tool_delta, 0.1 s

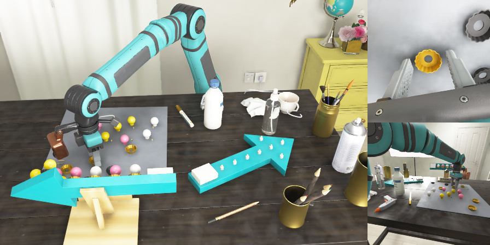R -299 810 883, 0 100 0, 50 0 -87, 51. Camera 834, 0 60 80, 100 0 0

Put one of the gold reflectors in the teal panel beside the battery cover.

R500500501500500500484
